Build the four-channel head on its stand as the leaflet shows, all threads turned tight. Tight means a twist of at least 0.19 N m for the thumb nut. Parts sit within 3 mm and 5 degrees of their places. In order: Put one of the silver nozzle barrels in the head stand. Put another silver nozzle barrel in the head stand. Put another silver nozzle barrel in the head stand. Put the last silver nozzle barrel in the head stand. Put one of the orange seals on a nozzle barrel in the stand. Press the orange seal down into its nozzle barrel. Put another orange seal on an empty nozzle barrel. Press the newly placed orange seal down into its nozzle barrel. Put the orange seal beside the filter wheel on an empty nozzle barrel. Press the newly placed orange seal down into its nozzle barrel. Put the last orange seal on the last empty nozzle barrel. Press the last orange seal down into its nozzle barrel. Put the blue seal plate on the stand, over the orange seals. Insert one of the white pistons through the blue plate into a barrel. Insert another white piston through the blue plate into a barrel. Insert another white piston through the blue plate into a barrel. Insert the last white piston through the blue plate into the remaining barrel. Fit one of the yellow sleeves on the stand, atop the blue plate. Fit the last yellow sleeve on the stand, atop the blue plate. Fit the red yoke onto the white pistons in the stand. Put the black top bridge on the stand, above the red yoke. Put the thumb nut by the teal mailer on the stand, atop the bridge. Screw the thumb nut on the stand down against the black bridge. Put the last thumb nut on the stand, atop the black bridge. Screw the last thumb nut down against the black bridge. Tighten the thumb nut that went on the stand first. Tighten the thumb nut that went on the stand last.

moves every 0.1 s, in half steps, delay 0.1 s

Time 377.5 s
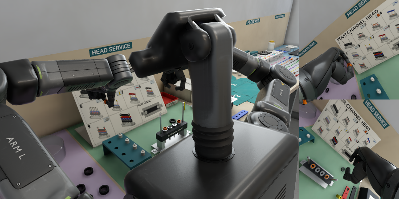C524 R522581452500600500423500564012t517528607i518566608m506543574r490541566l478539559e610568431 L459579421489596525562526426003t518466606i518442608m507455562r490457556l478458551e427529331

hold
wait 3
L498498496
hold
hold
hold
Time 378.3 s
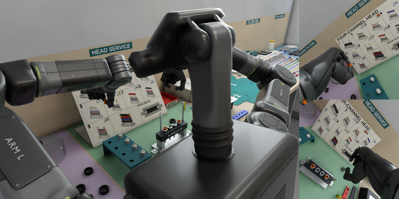C524 R521581452500600500423500564012t517528607i518566608m506543574r490541566l478539559e610568431 L459579421490596526562526426003t518466606i518442608m507455562r490457556l478458551e427529331

Lt499497498 B500499500
B497494500
B492484500
B486473500
L510494500 B481462500
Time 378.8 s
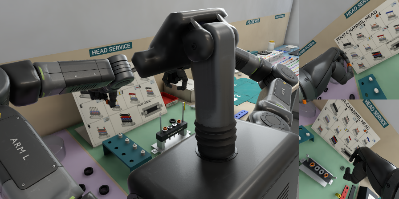C524 R525581453500600500423500564012t517528607i518566608m506543574r490541566l478539559e614568432 L462579422491596526562526426003t518466606i518442608m507455562r490457556l478458551e430529331

B476453500
L506498502499500502500 B473447501
B472444501
B472444501
B473446500
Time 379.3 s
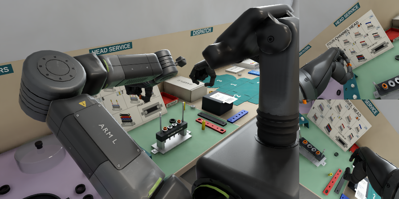C524 R555581460500600500423500564012t517528607i518566608m506543574r490541566l478539559e641568438 L493579429490596525562526426003t518466606i518442608m507455562r490457556l478458551e457529338

B474450500
B478457500
B482466500
B488476500
B494487500
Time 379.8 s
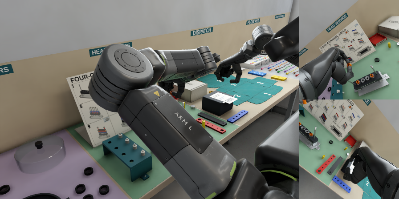C524 R581581466499600500423499564012t517528607i518566608m506543574r490541566l478539559e668568445 L519579435490596525562526426003t518466606i518442608m507455562r490457556l478458551e484529344

hold
hold
hold
hold
hold
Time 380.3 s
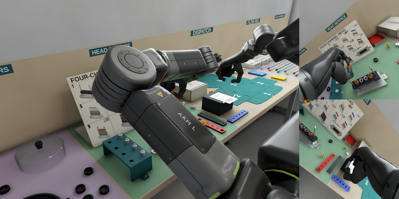C524 R582581467500600500423500564012t517528607i518566608m506543574r490541566l478539559e671568446 L519579435490596525562526426003t518466606i518442608m507455562r490457556l478458551e488529345

hold
hold
hold
L500516497
L501538498
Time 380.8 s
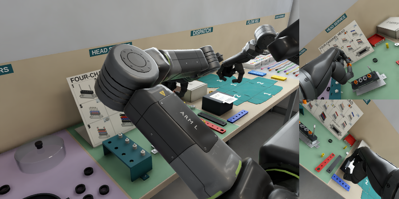C524 R583581467500600500423500564012t517528607i518566608m506543574r490541566l478539559e672568446 L520579436490596525562526426003t518466606i518442608m507455562r490457556l478458551e488529345

L503568500
R501498498 L501588498e491536526
L501600498e494540530
L501598498e495542531
L501580498e499536529
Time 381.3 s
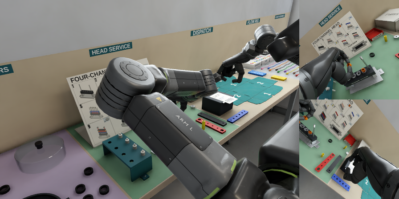C524 R583581467500600500423500564012t517528607i518566608m506543574r490541566l478539559e672568446 L520598436490596525562526426003t518466606i518442608m507455562r490457556l478458551e486536350

L501556498
L500532497
L500518497
L500510497
L500508497
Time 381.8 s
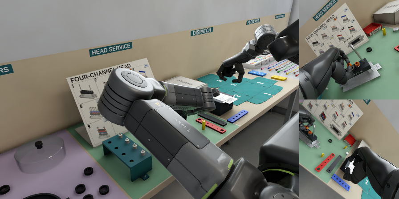C524 R583581467500600500423500564012t517528607i518566608m506543574r490541566l478539559e672568446 L520610436490596525562526426003t518466606i518442608m507455562r490457556l478458551e486543354

hold
hold
hold
L500498497
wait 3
L500500497504500501500
L501502496506500502500
L501504496
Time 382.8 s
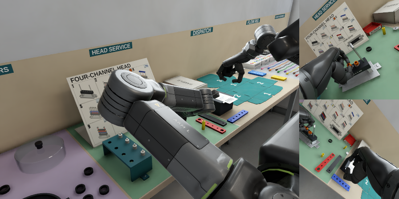C524 R583581467500600500423500564012t517528607i518566608m506543574r490541566l478539559e672568446 L520611436490596526562527426003t518466606i518442608m507455562r490457556l478458551e486544355

hold
L502500497
L505500493t499497499i501506497
hold
L503498492498500499500
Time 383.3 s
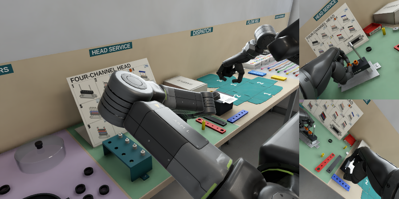C524 R583581467500600500423500564012t517528607i518566608m506543574r490541566l478539559e672568446 L521612436489596528562528427003t517466606i518442608m507455562r490457556l478458551e486544355

L499498494489500492500
L498500496478500482500
L498502499472500477500
L497502500473500476500e495504497
L497500500482500484500
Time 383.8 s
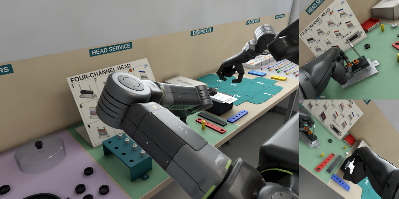C524 R583581467500600500423500564012t517528607i518566608m506543574r490541566l478539559e672568446 L521612435498599516564513424003t517466606i518442608m507455562r490457556l478458551e484545354

L498500499
hold
hold
Lt500499499i500503498
L501498498t500499500i500501500
Lt500501500i500499500
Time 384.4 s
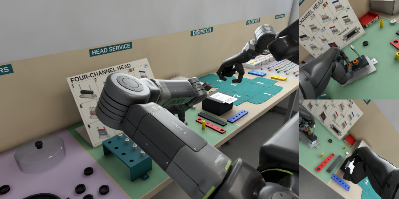C524 R583581467500600500423500564012t517528607i518566608m506543574r490541566l478539559e672568446 L521613435505600508565503424003t517466606i518442608m507455562r490457556l478458551e484545354

L498496499t500502500i500498500
L498490499t500503501i500498500
L500484497t500504501i500497500
L500480497t500505501i499494500m500501504r500502504l500501503
L500480497t500503500m500502507r500501503
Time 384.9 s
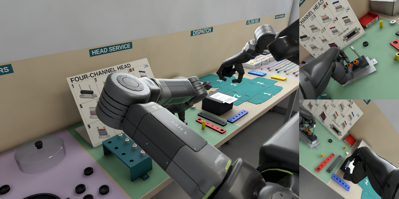C524 R583581467500600500423500564012t517528607i518566608m506543574r490541566l478539559e672568446 L521611436505600508565503424007t517469607i518439608m507455562r490457556l478458551e484544354

Lm500501508r500502507l501502506
L500494497m500500507r500500504l501501503
Lm500500505r500500504
Lr500500502l500500502
Lr500500502
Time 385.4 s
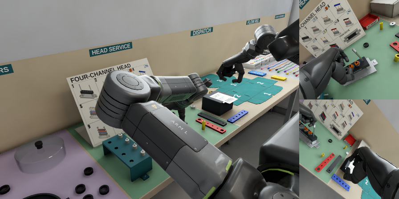C524 R583581467500600500423500564012t517528607i518566608m506543574r490541566l478539559e672568446 L521609436505600508565503424012t517472607i517434608m507456573r490458562l479460556e484543353

hold
Lr500501501l500500502
Lr500501501
Lr500501501
hold
Lr500500501
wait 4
L492496504
L485494511
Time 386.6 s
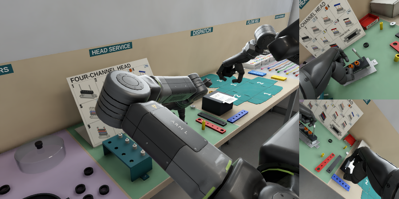C524 R583581467500600500423500564012t517528607i518566608m506543574r490541566l478539559e672568446 L521609436505600508565503424012t517472607i517434608m507457574r490460566l478461559e484543353

L482496514
L486502512
L493508507
L497514500
L500516497
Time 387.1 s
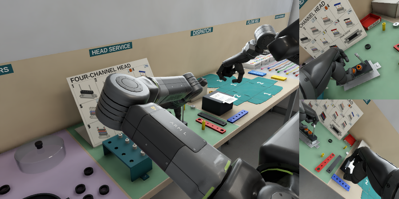C524 R583581467500600500423500564012t517528607i518566608m506543574r490541566l478539559e672568446 L518610439505600508565503424012t517472607i517434608m507457574r490460566l478461559e484545354

L500520497t501500500
L500524497
L500526497498500499500t501501502e501508506
L498526499
Lt501503505
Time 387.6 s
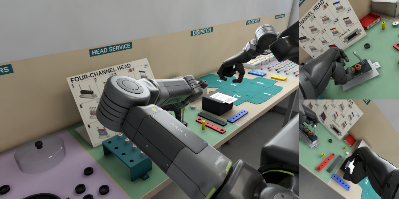C524 R583581466500600500423500564012t517528607i518566608m506543574r490541566l478539559e672568446 L518612439505600508564503424009t517469602i517434608m507457574r490460566l478461559e484546355

hold
Lt501505507
L496524499t502505507
R501502508503496500500 L496516499t502506508
R507506522508488499500 L496502499t502506508
R514512542518474498500 L497484498t502507507
R525520562528460495500 L498470496
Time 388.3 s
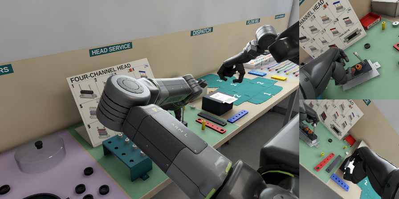C524 R584582468500600503421498562012t517528607i518566608m506543574r490541566l478539559e673569445 L518611439506600507565502424010t517470606i517434608m507457574r490460566l478461559e484546354

R537526573535450496500 L495444487t501505503e501470481
R544528580540446496500 L485418472502502501500t499498498e493458461
R545528581542444496500 L474406454500504503500t499496496e483456441
R543530585541442495500 L458414438499506502500t499496496e473466427
R541532588542442493500 L447426426497506500500
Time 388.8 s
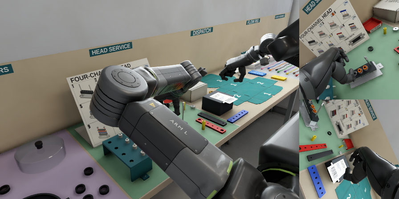C524 R592588488497595530403489523012t517528607i518566608m506543574r490541566l478539559e682573439 L515597435505600507564503423014t518474609i517434608m507457574r490460566l478461559e482539347

R542532589542442496500 L442438419497506500500
R543530585542444496500 L441448414496506502500
R544530583541446495500 L442454409498506503500e468498401
R536524570533454494500 L440464408496506502500e470506398
R526516550525466496500 L437470406496506502500e474514395
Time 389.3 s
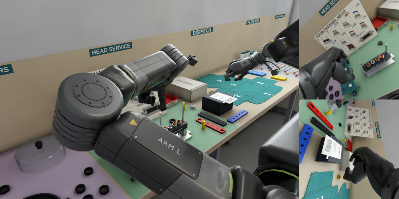C524 R602596511479581555404494473012t517528607i518566608m506543574r490541566l478539559e683575437 L501582415503600505559502420012t518472607i517434608m507457574r490460566l478461559e473536324

R515510528517480497500 L434476406496506502500e477526398
R505502511 L434478404496506502500e483530397
R502498501 L436484403496506502500
L436490403496508502500
L435500405496508502500
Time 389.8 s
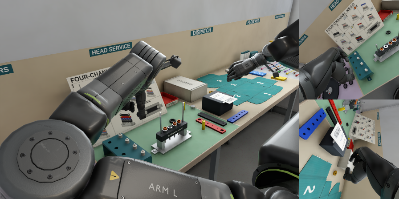C524 R605598519471574560410500457012t517528607i518566608m506543574r490541566l478539559e681575440 L485576392502600502555501417012t518472607i517434608m507457574r490460566l478461559e468542297

L436510408498506503500
L449520424499504502500
L467528450497504500500
L483524473497502500500
hold
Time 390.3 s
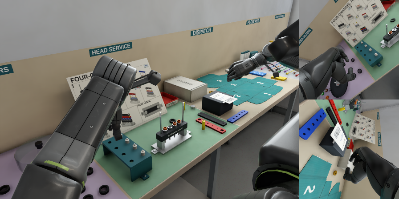C524 R605598519471574561410500457012t517528607i518566608m506543574r490541566l478539559e681575440 L472579372501600501551500414012t518472607i517434608m507457574r490460566l478461559e468556277

hold
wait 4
L498500499
hold
hold
hold
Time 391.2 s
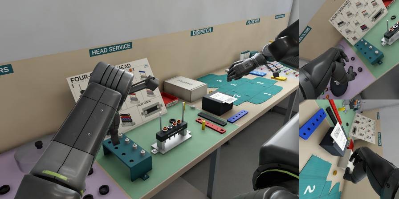C524 R606598519471574561410500457012t517528607i518566608m506543574r490541566l478539559e681575440 L471581371500600500551500414012t518472607i517434608m507457574r490460566l478461559e468557276

hold
B500495503
B501487508
B502478513
B503469518
B503461524
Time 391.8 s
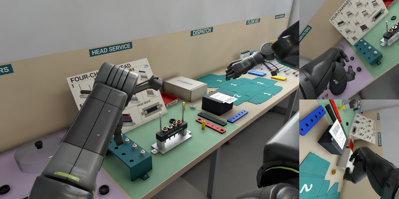C524 R604598523470574560411501454012t517528607i518566608m506543574r490541566l478539559e682575445 L474581372501600500553500415012t518472607i517434608m507457574r490460566l478461559e473557277

B504454529
B504449532
R500498500500498500500 B505444534
B506439537
R501500501 B507436539
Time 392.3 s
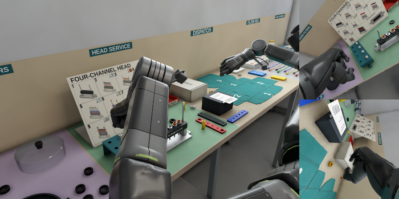C524 R601598543463574556417500444012t517528607i518566608m506543574r490541566l478539559e686575472 L489581378500600500562500422012t518472607i517434608m507457574r490460566l478461559e497557282

B506435540
B506435540
B506437539
B506439538
B505444535
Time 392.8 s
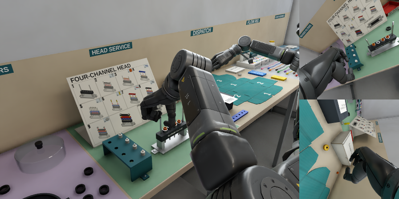C524 R593598568455574549426500432012t517528607i518566608m506543574r490541566l478539559e688575510 L507581388500600500573500432012t518472607i517434608m507457574r490460566l478461559e528557295

B505449531
B504455528
B503462524
B502470519
B502478513
